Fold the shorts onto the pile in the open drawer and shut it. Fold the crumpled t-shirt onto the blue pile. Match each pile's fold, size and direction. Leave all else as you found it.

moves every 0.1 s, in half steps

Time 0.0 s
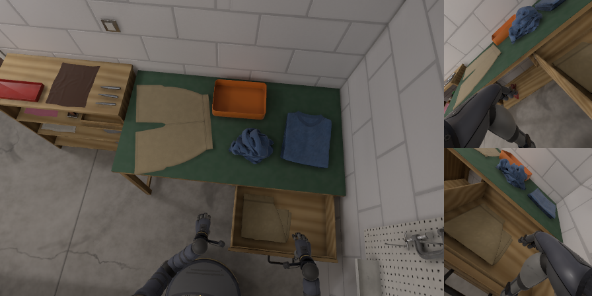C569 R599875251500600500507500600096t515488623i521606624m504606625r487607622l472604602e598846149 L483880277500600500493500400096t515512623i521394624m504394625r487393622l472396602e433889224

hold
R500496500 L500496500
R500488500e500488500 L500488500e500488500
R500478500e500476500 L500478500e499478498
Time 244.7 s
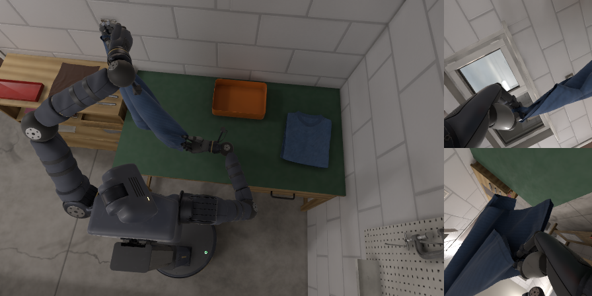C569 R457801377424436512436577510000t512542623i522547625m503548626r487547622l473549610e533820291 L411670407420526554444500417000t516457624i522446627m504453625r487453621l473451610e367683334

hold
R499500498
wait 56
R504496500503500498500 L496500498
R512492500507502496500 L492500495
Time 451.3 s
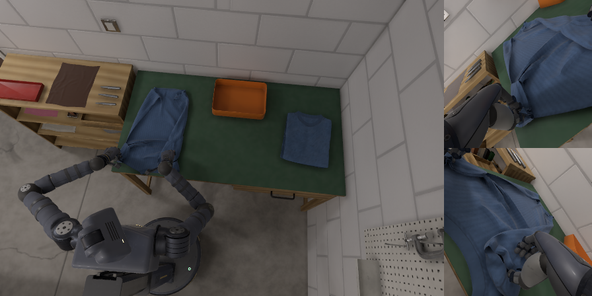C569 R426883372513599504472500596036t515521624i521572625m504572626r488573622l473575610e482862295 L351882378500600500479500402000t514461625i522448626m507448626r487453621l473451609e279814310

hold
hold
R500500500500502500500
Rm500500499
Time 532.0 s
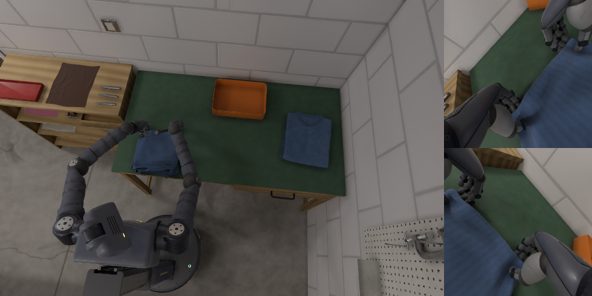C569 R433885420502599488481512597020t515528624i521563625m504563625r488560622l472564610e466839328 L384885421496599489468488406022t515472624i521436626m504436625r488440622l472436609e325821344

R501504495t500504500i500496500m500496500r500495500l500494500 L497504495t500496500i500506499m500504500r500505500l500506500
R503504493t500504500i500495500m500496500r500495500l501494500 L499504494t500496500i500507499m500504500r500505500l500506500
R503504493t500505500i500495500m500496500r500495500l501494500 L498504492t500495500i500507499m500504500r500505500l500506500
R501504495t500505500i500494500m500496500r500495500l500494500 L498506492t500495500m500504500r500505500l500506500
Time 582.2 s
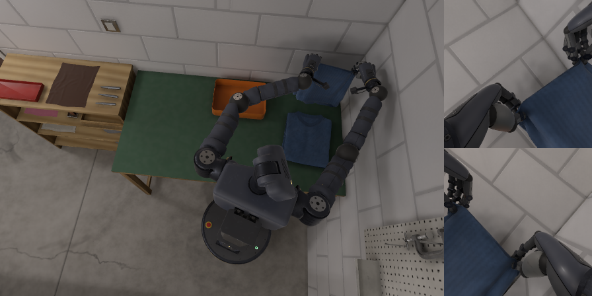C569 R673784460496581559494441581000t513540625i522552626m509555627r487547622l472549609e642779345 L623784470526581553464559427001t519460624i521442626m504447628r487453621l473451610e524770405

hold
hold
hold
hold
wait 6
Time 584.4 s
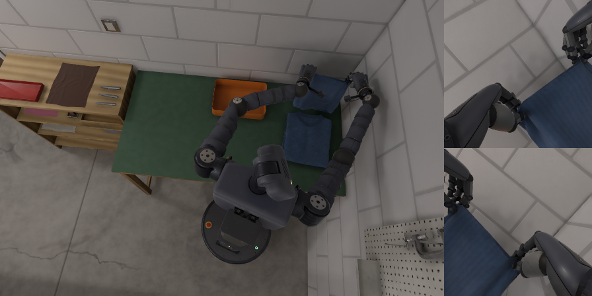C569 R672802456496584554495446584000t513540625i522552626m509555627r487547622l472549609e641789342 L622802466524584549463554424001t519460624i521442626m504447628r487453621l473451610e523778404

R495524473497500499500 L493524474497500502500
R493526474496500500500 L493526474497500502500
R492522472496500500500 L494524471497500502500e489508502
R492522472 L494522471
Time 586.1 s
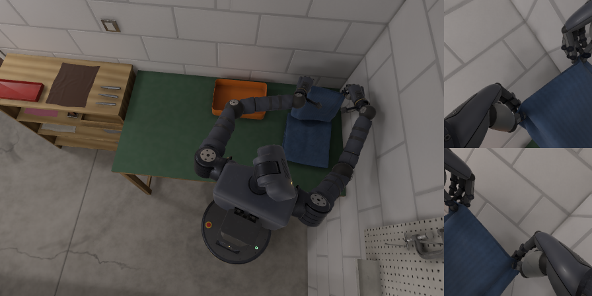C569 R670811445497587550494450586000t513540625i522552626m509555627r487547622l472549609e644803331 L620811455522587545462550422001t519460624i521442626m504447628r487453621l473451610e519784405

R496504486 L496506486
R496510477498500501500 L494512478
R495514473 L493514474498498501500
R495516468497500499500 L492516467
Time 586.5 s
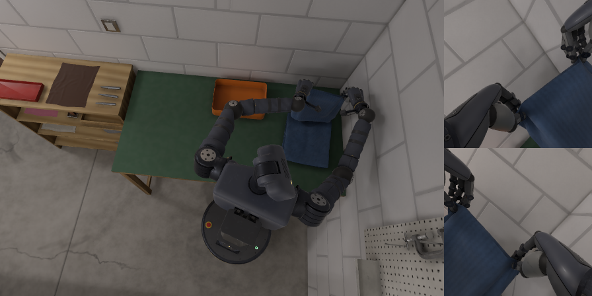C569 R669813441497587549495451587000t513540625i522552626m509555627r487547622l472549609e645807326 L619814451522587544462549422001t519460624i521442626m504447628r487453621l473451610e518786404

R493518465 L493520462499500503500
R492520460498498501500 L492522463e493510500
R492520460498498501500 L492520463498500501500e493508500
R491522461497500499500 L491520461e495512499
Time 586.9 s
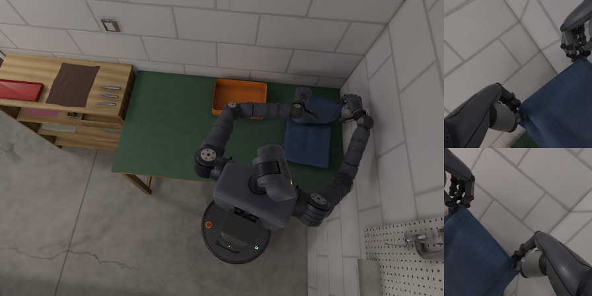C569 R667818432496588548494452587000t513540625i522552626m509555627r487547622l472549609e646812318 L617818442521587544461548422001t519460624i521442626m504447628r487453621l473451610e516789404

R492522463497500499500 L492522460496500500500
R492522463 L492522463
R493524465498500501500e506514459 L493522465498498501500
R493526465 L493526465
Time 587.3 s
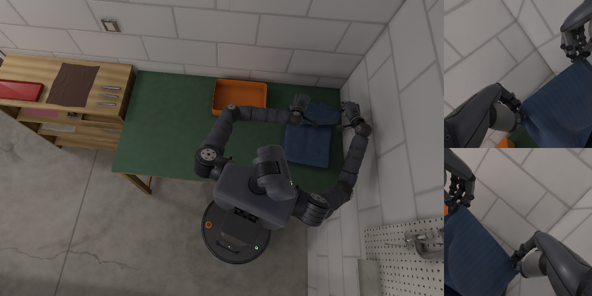C569 R665823424497588547494453588000t513540625i522552626m509555627r487547622l472549609e647817309 L616823434520588542461547421001t519460624i521442626m504447628r487453621l473451610e515793403

R494526466497500499500 L494526466498500501500
R494528466 L494528466
R494528466 L492528467498500501500
R492528467497498499500 L492528467498500501500
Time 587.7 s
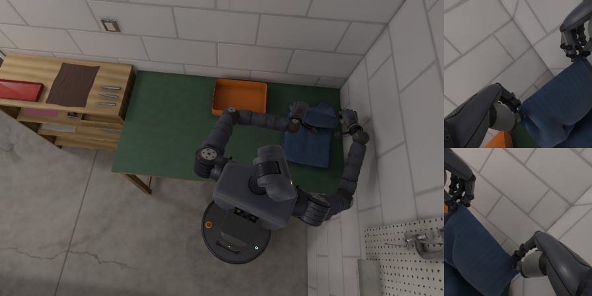C569 R664829417497589546495454589000t513540625i522552626m509555627r487547622l472549609e646820301 L614829427520589541461546420001t519460624i521442626m504447628r487453621l473451610e515797401

R493528469 L494530466498500501500
R493530469498500501500 L493530469498500501500e500514493
R493530469498500501500 L493530469e500512493
R493530469 L493528469498500501500
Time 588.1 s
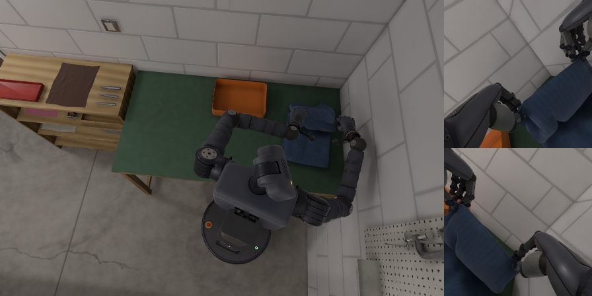C569 R663836410497589545494455589000t513540625i522552626m509555627r487547622l472549609e646823294 L613836420519589540460545420001t519460624i521442626m504447628r487453621l473451610e514801399

R492530467497500499500 L493528469
R494530466 L492530467498500501500
R494528466 L494530466497500499500
R492528467497500499500 L494530466
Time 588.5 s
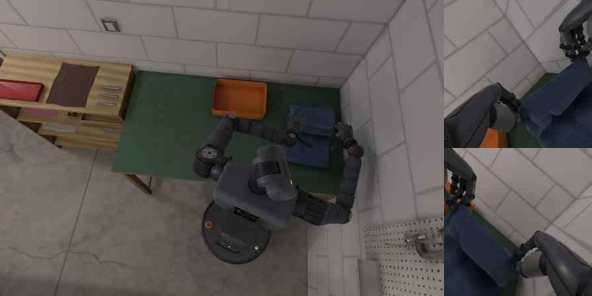C569 R661842403497590544494456590000t513540625i522552626m509555627r487547622l472549609e644825286 L612842413519590539460544419001t519460624i521442626m504447628r487453621l473451610e514805397

R493528469 L493528469498498501500
R495530468498498501500 L493528469e504514491
R492530467498498501500 L492530467498500501500e504512491
R493528469497500499500 L492530467
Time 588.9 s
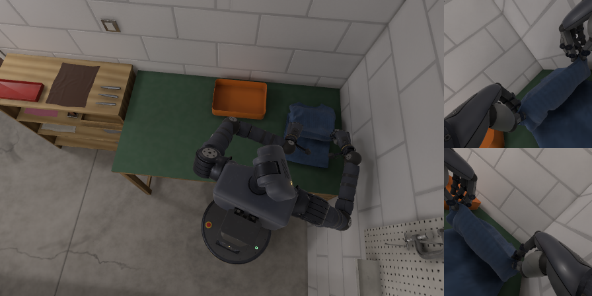C569 R660849395497591542494458590000t513540625i522552626m509555627r487547622l472549609e643826278 L610850405518591538460542419001t519460624i521442626m504447628r487453621l473451610e515809394

R493528469 L493528469498500501500
R494526471498500501500 L494526471497500502500
R494522475 L494522475
R496518481497500499500 L496516481
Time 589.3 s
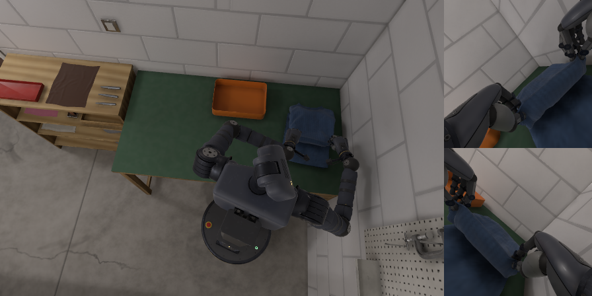C569 R658854390497591541494459591000t513540625i522552626m509555627r487547622l472549609e641827272 L609855399518591537460541418001t519460624i521442626m504447628r487453621l473451610e515813391

R497512488 L497512488
R499504494
hold
hold
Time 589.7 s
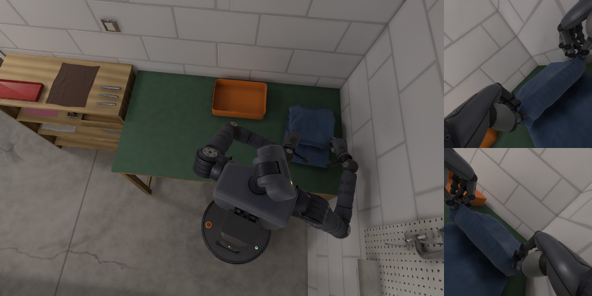C569 R658857387497591540494459591000t513540625i522552626m509555627r487547622l472549609e641827270 L609857397518591537460541418001t519460624i521442626m504447628r487453621l473451610e515814390

hold
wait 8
R500504496 L497502495
R499508491 L497506490
R496510486 L496512486497500499500
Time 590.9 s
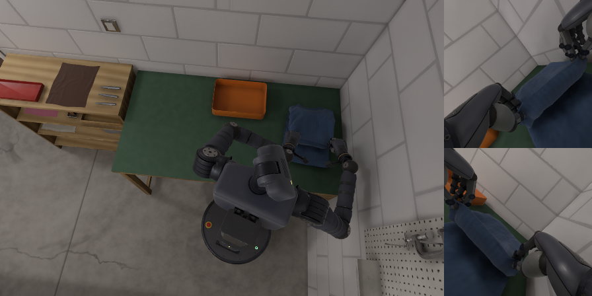C569 R658858387497591540494459591000t513540625i522552626m509555627r487547622l472549609e640827270 L608858396517591537460541418001t519460624i521442626m504447628r487453621l473451610e515814389

R496514481497500499500 L497514483
R497518479 L495516480498500501500
R496520477497498499500 L494518475
R494520475 L493520474498500501500e504508491
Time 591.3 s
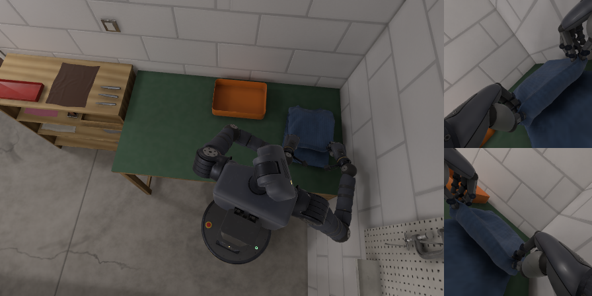C569 R657861382497592539494461592000t513540625i522552626m509555627r487547622l472549609e639827266 L608861392517592535459539418001t519460624i521442626m504447628r487453621l473451610e515817387

R494520475498500501500 L494520475496500500500
R494522475497500499500 L494520475
R494522475497500499500e489502481 L493522474498500501500
R496520474497500499500e489502481 L494520475498500501500
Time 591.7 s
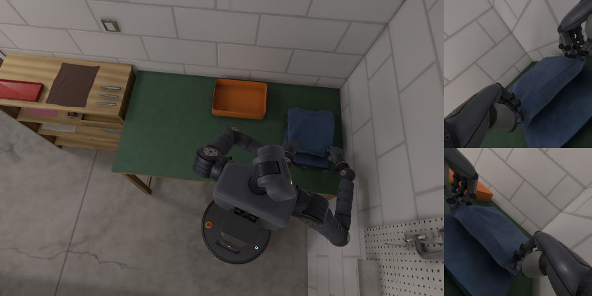C569 R656866377498593538494462592000t513540625i522552626m509555627r487547622l472549609e638827261 L606866386517593534459538417001t519460624i521442626m504447628r487453621l473451610e516819385

R493520474 L494520475497500502500
R493520474496500500500 L493520474497500502500
R494518475 L493518474
R496518477 L496516477498500501500
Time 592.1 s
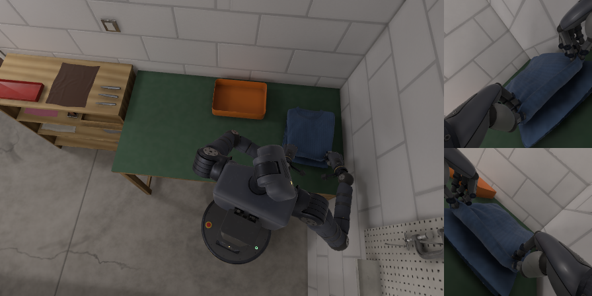C569 R655871371498593536494464593000t513540625i522552626m509555627r487547622l472549609e636826257 L605870381516593532459536416001t519460624i521442626m504447628r487453621l473451610e516822382

R496516481497500499500 L496514481497500502500
R498512485 L496512486
R498508489 L497510488
hold
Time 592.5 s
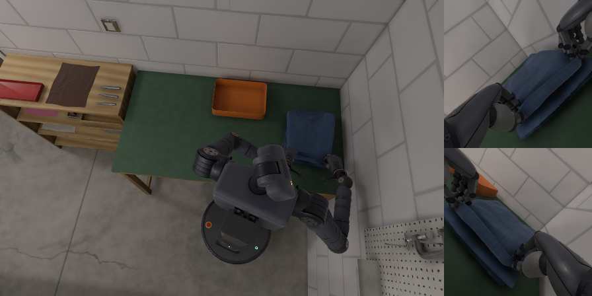C569 R654873368498594535494465594000t513540625i522552626m509555627r487547622l472549609e635826254 L605873377515594531458535416001t519461624i521442626m504447628r487453621l473451610e516823379

R498502497
hold
hold
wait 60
R501500497498498501500t508543474i496473486m496484491r500501500l500501501 L498502497t502461477i499525488m501516491r500499500l499499500
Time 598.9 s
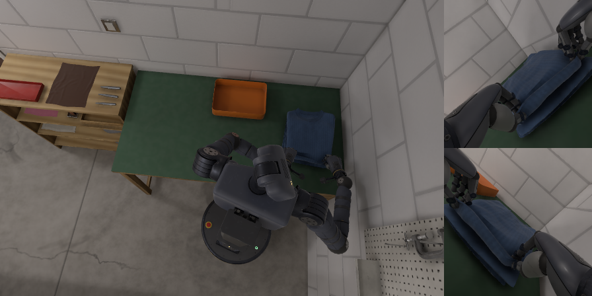C569 R654873367498594535494465594000t513540625i522552626m509555627r487547622l472549609e635826254 L605873377515594531458534416001t519461624i521442626m504447628r487453621l473451610e516823379

R500500493t505524488i498491496m496494495r499509501l497509502 L497504495t499478489i500511494m500503495r499490501l498492501e503498501
R499502491t502494498i499512500m497512499r499519501l498522502 L498504492497498499500t497507499i500491499m500487500r499480501l497478501
R499500491t502477500i499521500m498519499r500528500l500524500 L498500492t496522501i501482500m501478499r499472500l500471500
R499498491t503473500i500524498m499518499r500523500l502518499 L498498489500500500500t496526501i500481500m501479499r500479500l502478499
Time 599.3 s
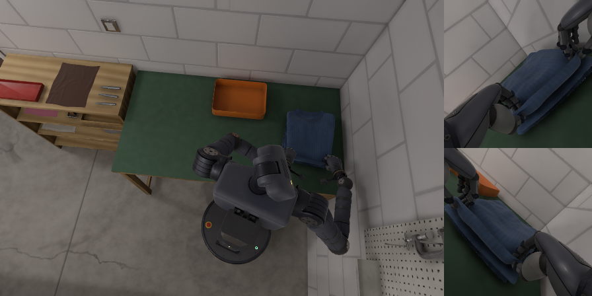C569 R654874366497594534493466594013t515535623i521562626m505565626r487565623l470568611e635825253 L604874376515594530459533415016t517466623i521435625m503436627r486435622l470432611e516823379

R498498492i500518498m499514499r501512499 L499496491t497522501m501485498r501488499
R498496492t500492500i500507499m499506500r501504499l501506499 L499496491t499507500i500496500m501494499
R498494492t500500501m500502500 L498496492m500499500
R498494492t500502501i500499501 L498494492t501498500m500501500r500499500
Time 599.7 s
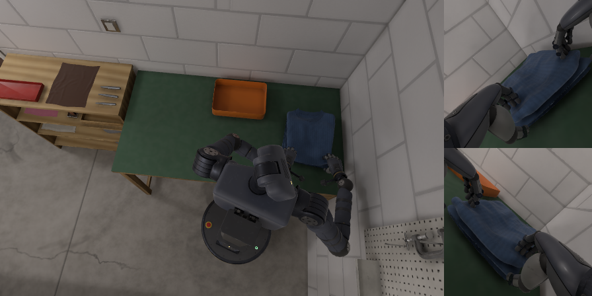C569 R654873364497594534493466594048t515515624i521578625m504578625r488577622l472577610e635824251 L604873374515594530459534415049t514486624i521422626m504422625r487423621l473421610e517824378

R497494490 L498492492t501498500
R498492489i500499500 L498492492
R499488491 L498490492
R498484492 L499486491
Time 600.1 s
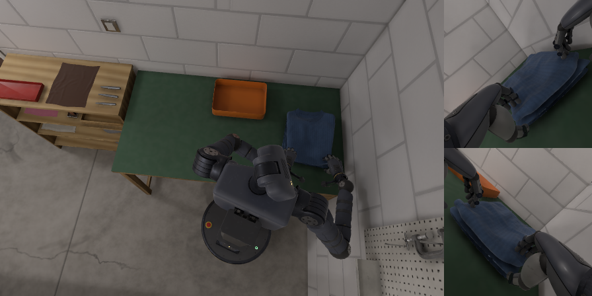C569 R653871362497594534493466594045t515517625i521577625m504577625r488577621l472579609e635822248 L603871372515594530459534415045t515483624i521423626m504423625r487423622l473421610e517824378

R498482492 L499482491
R500480496497500499500 L497478495
R500474500 L497472499498500501500e503490512
R502462503497500499500 L499462505497500502500e505484516
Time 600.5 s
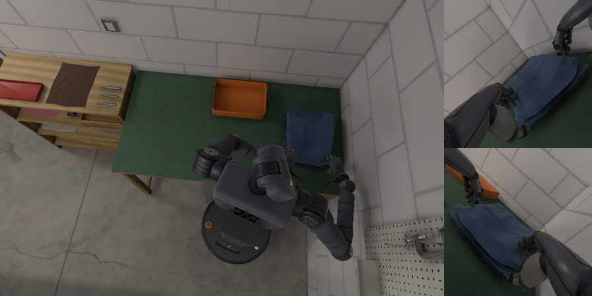C569 R653867361497594533493467594045t515517625i521577625m504577625r488577621l472579609e637821247 L603867370515594530459534415045t515483624i521423626m504423625r487423622l473421610e517823379

R503450505496500500500 L501452509497500502500e504482519
R506440513494500501500 L499442514495500503500e503480521
R512432521492500498500 L503434521493500504500e503476524
R504506500498500501500 L505520497502500499500e500506493
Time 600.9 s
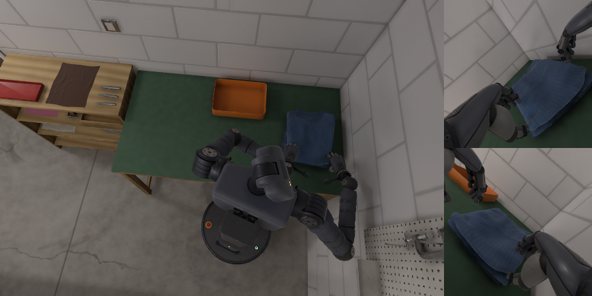C569 R652860361497595532494468595045t515517625i521577625m504577625r488577621l472579609e638820247 L603853373513596526458529414045t515483624i521423626m504423625r487423622l473421610e518819384

hold
R505502501
hold
hold
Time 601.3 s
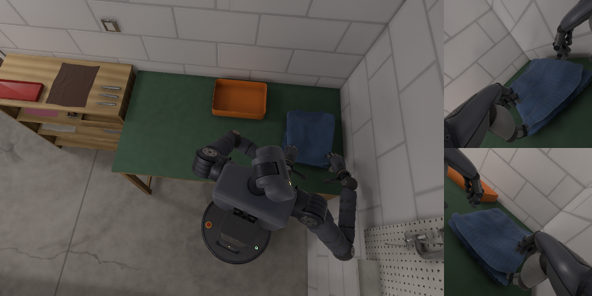C569 R652860361496595531494468595045t515517625i521577625m504577625r488577621l472579609e638820247 L602859371515595528458532415045t515483624i521423626m504423625r487423622l473421610e518821382

R504502502500500500500e494506501 L504506502
Re488512503
Re483518506
Re485516507
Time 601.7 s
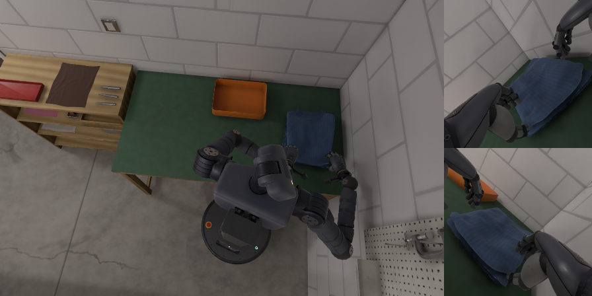C569 R653860362496595531494468595045t515517625i521577625m504577625r488577621l472579609e636822248 L603860372514595528458532415045t515483624i521423626m504423625r487423622l473421610e518821382

R498498497
L499498498
hold
hold
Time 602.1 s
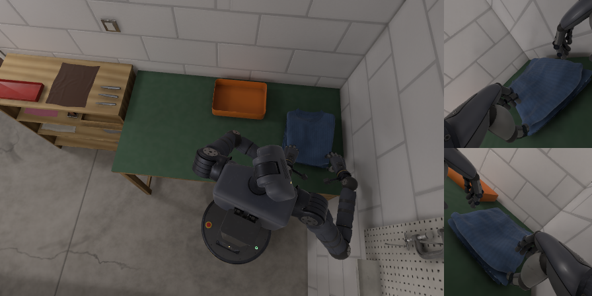C569 R652860362496595532494468595045t515517625i521577625m504577625r488577621l472579609e635823248 L603860372514595528458532415045t515483624i521423626m504423625r487423622l473421610e518821382

R499500510 L501498509
R498498520 L500496519
R498496532 L498494532
R497494542 L500492542
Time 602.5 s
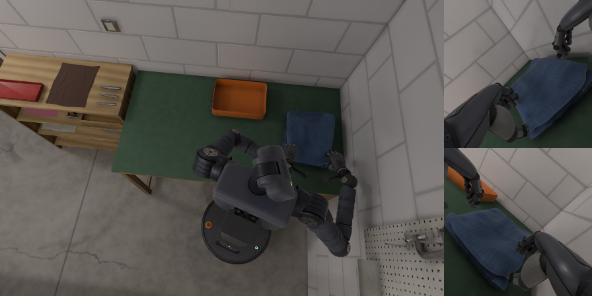C569 R652860365496595531494468595045t515517625i521577625m504577625r488577621l472579609e636824252 L603859375514595528458532415045t515483624i521423626m504423625r487423622l473421610e517820383

R499492549 L500490551
R500490554 L501488556e484480528
R499488557499500498500 L502484557498500501500e487476529
R502486557497500499500 L503482556497500502500e488476526
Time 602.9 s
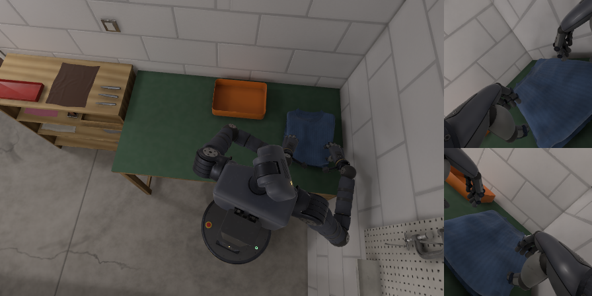C569 R652858377497595531494469595045t515517625i521577625m504577625r488577621l472579609e638827263 L603857387514595528458531415045t515483624i521423626m504423625r487423622l473421610e513816389

R502482555495500499500 L503480556497500502500
R502478555495500499500 L504478554495500503500
R502474555495500499500 L504474554495500503500
R501472553495500499500 L504472554495500503500
